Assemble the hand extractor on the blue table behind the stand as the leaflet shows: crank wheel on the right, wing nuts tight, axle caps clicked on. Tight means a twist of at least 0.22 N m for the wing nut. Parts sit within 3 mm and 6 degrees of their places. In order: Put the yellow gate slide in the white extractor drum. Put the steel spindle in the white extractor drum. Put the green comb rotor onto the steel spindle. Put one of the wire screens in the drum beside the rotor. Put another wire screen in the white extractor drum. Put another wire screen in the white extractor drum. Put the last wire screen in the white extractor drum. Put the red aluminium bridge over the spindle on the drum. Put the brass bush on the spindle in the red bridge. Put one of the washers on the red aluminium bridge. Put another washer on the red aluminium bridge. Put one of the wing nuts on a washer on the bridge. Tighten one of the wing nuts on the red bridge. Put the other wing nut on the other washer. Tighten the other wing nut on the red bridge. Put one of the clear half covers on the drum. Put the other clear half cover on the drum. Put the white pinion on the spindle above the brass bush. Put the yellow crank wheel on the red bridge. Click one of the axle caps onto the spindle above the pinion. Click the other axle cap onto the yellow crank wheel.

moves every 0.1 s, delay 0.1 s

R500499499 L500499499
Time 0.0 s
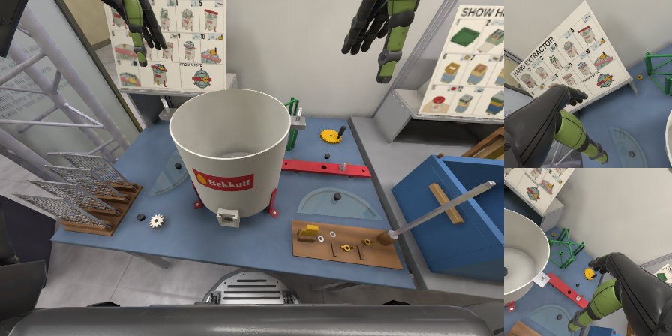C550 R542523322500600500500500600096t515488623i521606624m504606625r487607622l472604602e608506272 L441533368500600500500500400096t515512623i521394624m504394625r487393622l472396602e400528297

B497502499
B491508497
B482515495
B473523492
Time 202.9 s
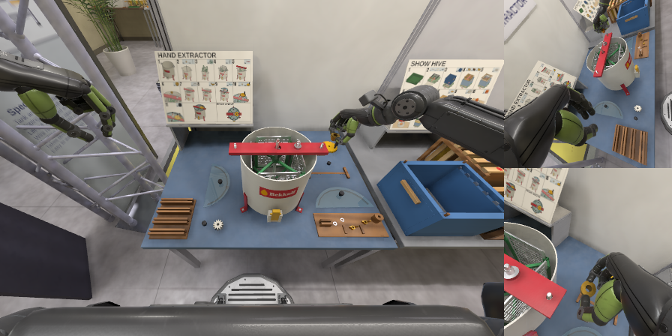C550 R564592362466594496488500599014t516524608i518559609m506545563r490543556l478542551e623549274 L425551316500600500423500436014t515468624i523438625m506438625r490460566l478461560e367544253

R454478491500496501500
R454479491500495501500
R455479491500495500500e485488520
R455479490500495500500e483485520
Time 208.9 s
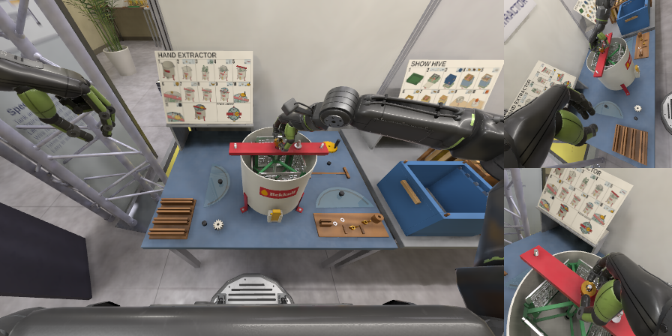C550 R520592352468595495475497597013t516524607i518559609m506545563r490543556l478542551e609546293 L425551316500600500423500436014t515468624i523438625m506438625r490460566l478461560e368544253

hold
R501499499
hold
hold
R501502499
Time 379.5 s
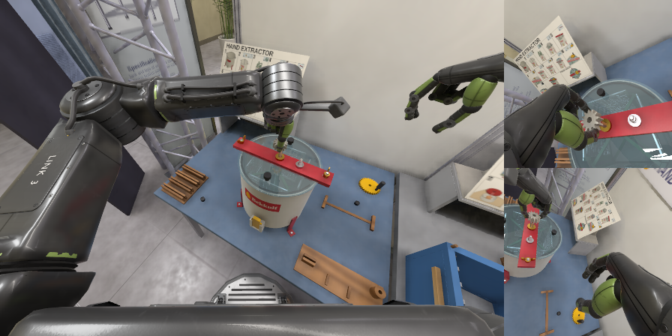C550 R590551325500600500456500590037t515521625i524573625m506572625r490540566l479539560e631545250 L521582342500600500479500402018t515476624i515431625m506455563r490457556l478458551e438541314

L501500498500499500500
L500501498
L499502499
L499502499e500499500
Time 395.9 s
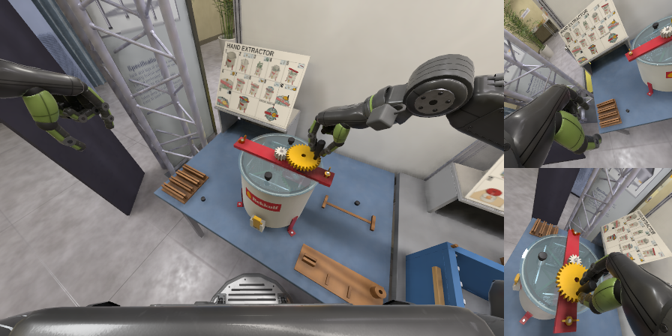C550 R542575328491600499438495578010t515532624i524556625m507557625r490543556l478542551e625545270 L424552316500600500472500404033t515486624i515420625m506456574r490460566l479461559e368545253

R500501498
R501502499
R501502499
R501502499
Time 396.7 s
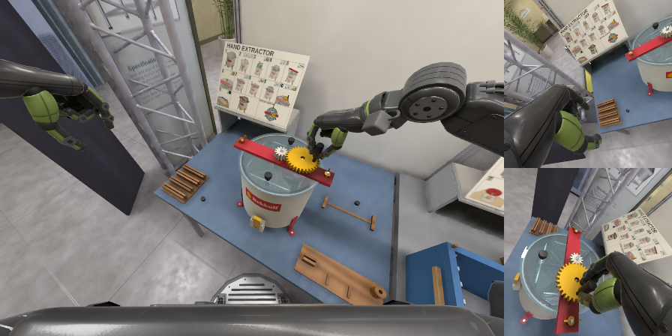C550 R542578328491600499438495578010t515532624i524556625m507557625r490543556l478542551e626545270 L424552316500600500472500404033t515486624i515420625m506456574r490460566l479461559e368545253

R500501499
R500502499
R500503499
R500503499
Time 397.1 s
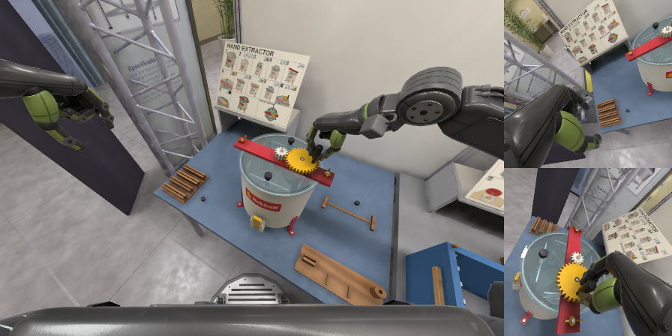C550 R542579328491600499438495578010t515532624i524556625m507557625r490543556l478542551e626546270 L424552316500600500472500404033t515486624i515420625m506456574r490460566l479461559e368545253

R501503498
R501503498
R500502499
R500501499
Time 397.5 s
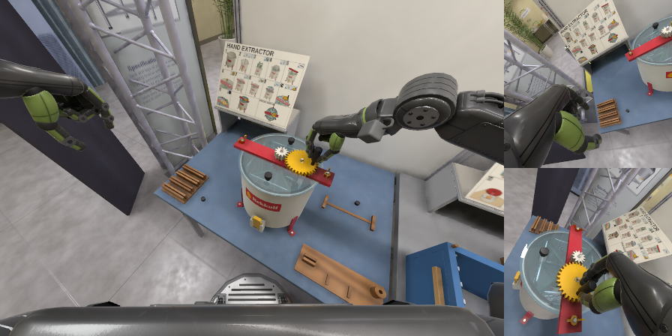C550 R542581328491600499438495578010t515532624i524556625m507557625r490543556l478542551e626546269 L424552316500600500472500404033t515486624i515420625m506456574r490460566l479461559e368545253

R500501499
hold
hold
R500501498t501510497i499497499m499494497
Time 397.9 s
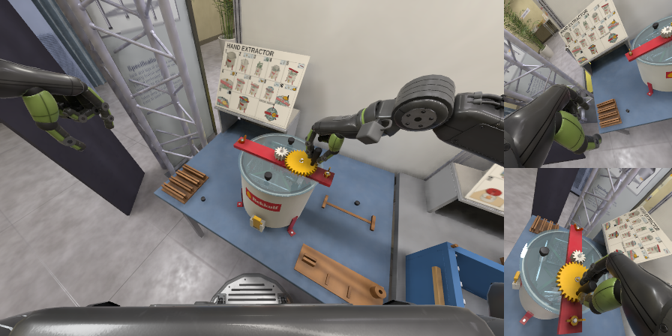C550 R542581328491600499438495578010t515531624i524556625m506557624r490543556l478542551e626547270 L424551316500600500472500404033t515486624i515420625m506456574r490460566l479461559e367545253

Rt500503499i500499500m500498499
R500500499t500499500i500501500m500501500
Rt500497500i500503500m501504500
Rt500496500i500505500m500505500
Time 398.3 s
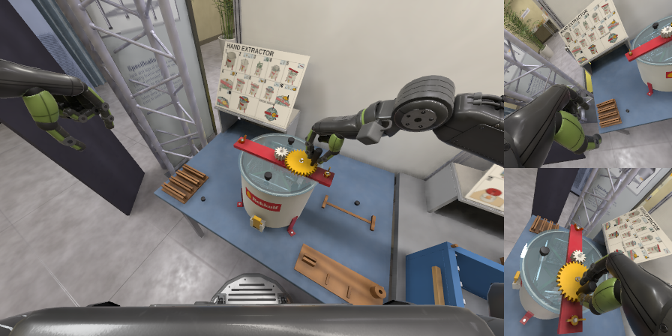C550 R542581328491600499438495578013t515529625i524557625m506558624r490543556l478542551e626547270 L424551316500600500472500404033t515486624i515420625m506456574r490460566l479461559e367545253

Rt500491500i500514500m500512501r500499504l501498503
Rt500495500i500511500l500499503
Rm500506501r500498506l500498505
Rr500499503l500499503
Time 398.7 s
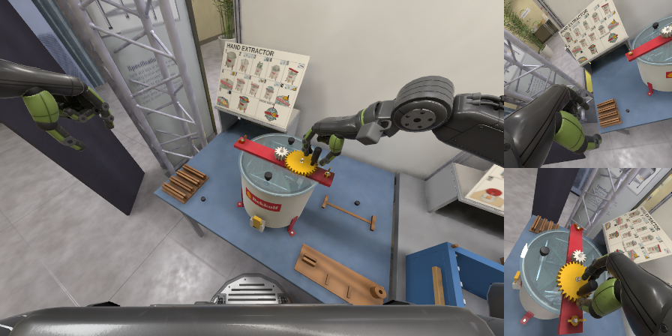C550 R542582328491600499438495578032t515523624i524569625m506570625r490541559l478541554e626547270 L424552316500600500472500404033t515486624i515420625m506456574r490460566l479461559e368545253

hold
Rr500500502l501500502
hold
R501497499r500500502
R501487498r500500502l500500502
R500474498r500500502
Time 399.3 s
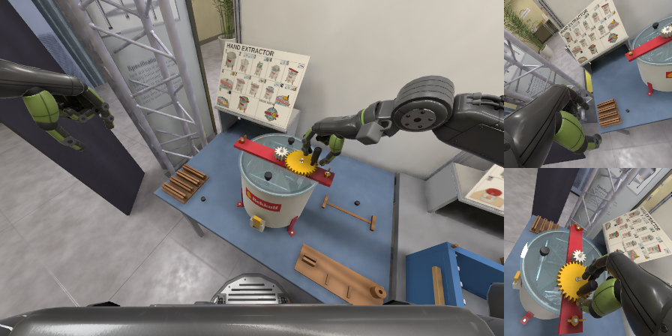C550 R542581328491600499438495578033t515523624i524570625m506570626r490541564l479540558e626546270 L424552316500600500472500404033t515486624i515420625m506456574r490460566l479461559e368545253

R500461499r500500502
R500456500
R499470499
hold
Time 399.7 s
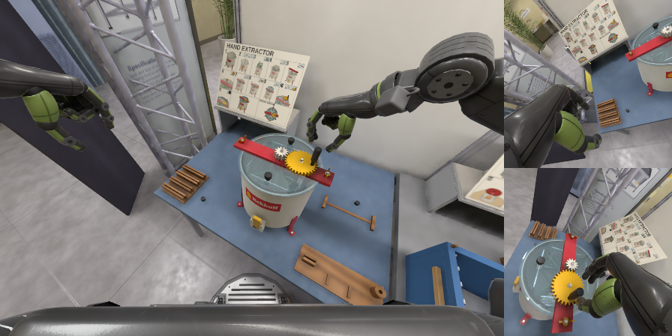C550 R542567328491600500438494578033t515523624i524570625m506570626r490540566l478539559e624542272 L424551316500600500472500404033t515486624i515420625m506456574r490460566l479461559e367545253

hold
hold
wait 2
Rt500497501i499506502m499496498
Rt500486502i497517503m499483486
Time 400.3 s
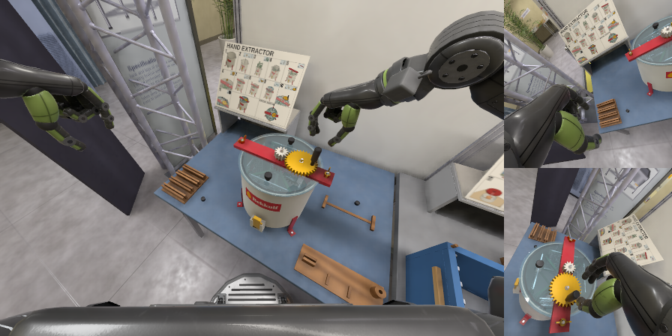C550 R542564328491600499438495578033t515523624i524570625m506570626r490540566l478540559e624541272 L424552316500600500472500404033t515486624i515420625m506456574r490460566l479461559e367545253

Rt500474500i496528500m499477470
Rt501471498i495527497m500480457
Rt501479497i494517496
hold
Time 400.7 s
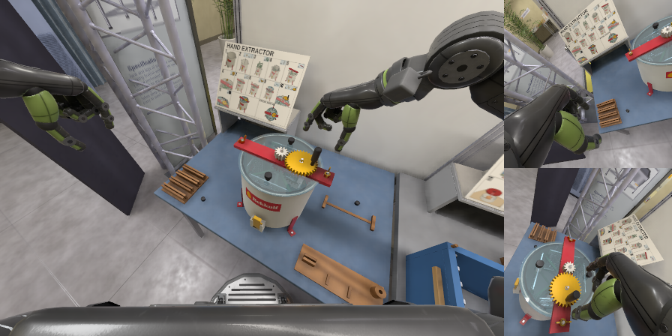C550 R542564328491600499438495578064t515494625i519602625m505544585r490540566l478540559e624541272 L424552316500600500472500404033t515486624i515420625m506456574r490460566l479461559e368545253

Rm501499494
Rm500501496
R503501499t500505501i500491501m500501497
R513511501500499500500t500511501i500483498e505503490
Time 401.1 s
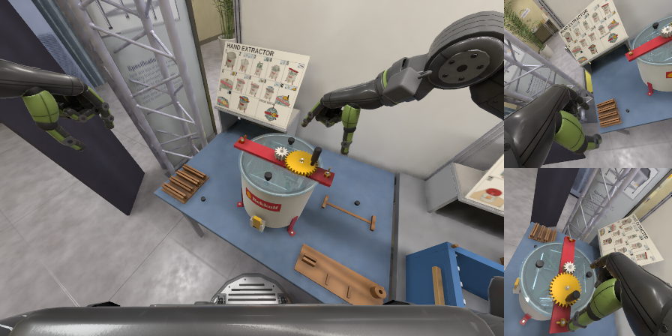C550 R542564328491600499438495578071t515488623i515605624m506543575r490540566l478540559e624542272 L424552316500600500472500404033t515486624i515420625m506456574r490460566l479461559e368545253

R523522503500498499500t500514500i500485496
R532530504500498499500t499512496i500485485
R537535505500498499500t500511490i501488485
R538537505500497499500t500512484i501490489
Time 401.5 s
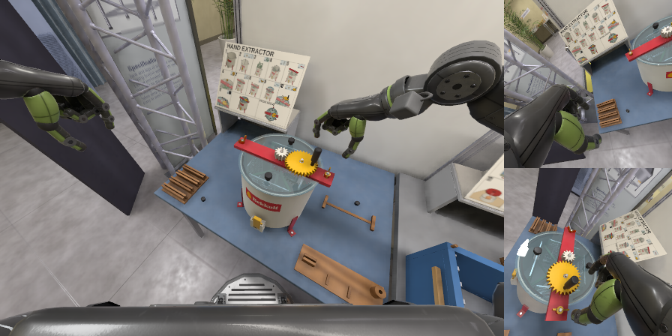C550 R551573330492600499436496577046t515503623i515584618m506544574r490540566l478540559e628546265 L424552316500600500472500404033t515486624i515420625m506456574r490460566l479461559e368545253

R538537506500497499500t501511486i501492496
R538537506501497499500t501512492
R537537505500498498500t499501500i500498500
R537536505500498498500t500503499i500499500
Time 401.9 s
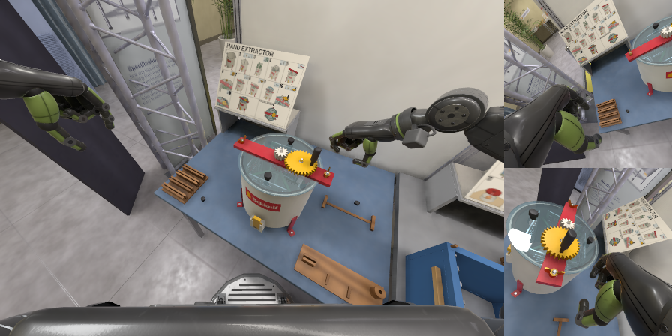C550 R567590333493600499433496574025t516518607i517572607m506544574r490540566l478540559e631551255 L424552316500600500472500404033t515486624i515420625m506456574r490460566l479461559e367545253

R537537505500497499500t500503499
R537537506501497499500t501503498
R537536506501497498500t500502499i500497499m500500499r500500499
R537537505500497498500t500501500i500500501m501500500r500499500
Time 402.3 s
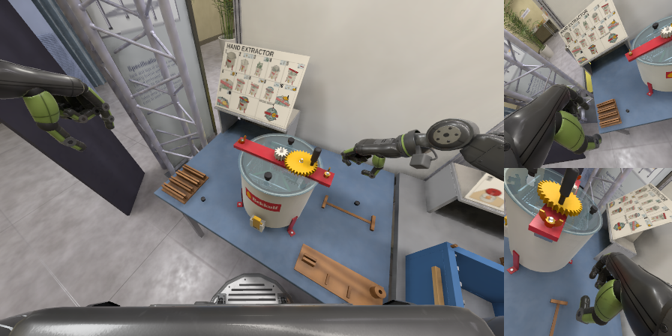C550 R584607336494600499430497571020t516522606i517571607m506544574r490540566l478540559e632554251 L424552316500600500472500404033t515486624i515420625m506456574r490460566l479461559e367545253

R536537505t500502500i500498500r500500499
R535537505501498499500t501500500i500501500m500500501r500500501
R534538505501497498500i500501500
R533540505501497498500e495510517
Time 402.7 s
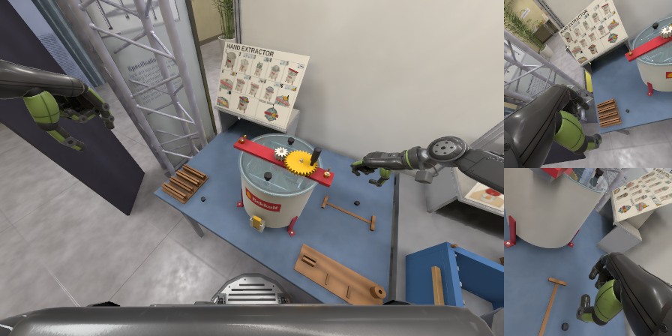C550 R602626339496600499427498568018t517524606i517570607m506544574r490540566l478540559e631559255 L424552316500600500472500404033t515486624i515420625m506456574r490460566l479461559e367545253

R531542505500497498500e493512519
R528543504500497498500e491517521
R524545503501497499500
R520546503501497499500
